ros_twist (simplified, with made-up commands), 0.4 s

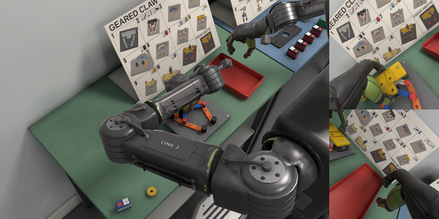R 420 -283 76, 0 0 -100, 96 26 0, 36, tips 15 21 124, 23 72 126, 7 72 125, -10 40 66, -21 39 60. L 431 1 58, 0 1 -100, -100 1 0, 72, tips 16 -3 125, 23 -89 125, 7 -90 125, -10 -43 56, -22 -42 51. Base. Camera 16 492 915, 40 -40 -82, -70 -71 0

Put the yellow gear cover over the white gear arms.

right_twist: {linear: {x: 0.000, y: 0.000, z: 0.000}, angular: {x: 0.00, y: 0.00, z: 0.00}}
right_gripper: {position: 0.036}
right_thumb: {thumb_x: 0.000, thumb_y: 0.000, thumb_z: 0.000}
right_index: {index_x: 0.000, index_y: 0.000, index_z: 0.000}
right_middle: {middle_x: 0.000, middle_y: 0.000, middle_z: 0.000}
right_ring: {ring_x: 0.000, ring_y: 0.000, ring_z: 0.000}
right_little: {little_x: 0.000, little_y: 0.000, little_z: 0.000}
left_twist: {linear: {x: -0.002, y: 0.001, z: -0.018}, angular: {x: 0.00, y: 0.00, z: 0.00}}
left_gripper: {position: 0.057}
left_thumb: {thumb_x: 0.000, thumb_y: 0.000, thumb_z: 0.000}
left_index: {index_x: 0.004, index_y: -0.001, index_z: 0.000}
left_middle: {middle_x: 0.000, middle_y: 0.000, middle_z: 0.000}
left_ring: {ring_x: 0.000, ring_y: 0.000, ring_z: 0.000}
left_little: {little_x: 0.000, little_y: 0.000, little_z: 0.000}
cmd_vel: {linear: {x: 0.000, y: 0.000}, angular: {z: 0.000}}
